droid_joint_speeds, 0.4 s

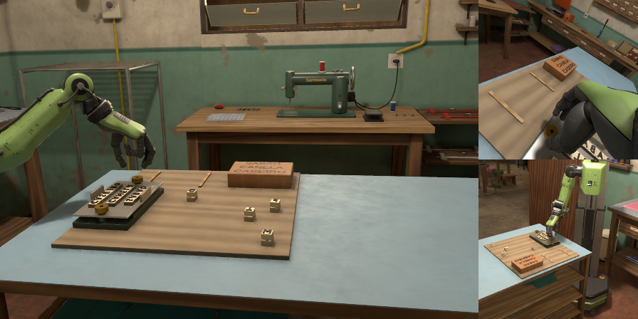R joints 2 12 125 -90 33, 467 -224 95, 6 12 -99, 89 -45 0, 37, tips 15 21 125, 23 72 126, 6 73 126, -10 41 66. Torso joints 754. Base. Camera 149 -1314 407, 48 84 -27, 86 -50 -3

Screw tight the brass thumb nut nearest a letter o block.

[-0.16, -0.31, 0.46, -0.27, -1.07, 0.62, 0.000, 0.000, 0.000, 0.000, 0.000, 0.000, 0.000, 0.000, 0.000, 0.000, 0.000, 0.000, 0.000, 0.000, 0.000, 0.000]
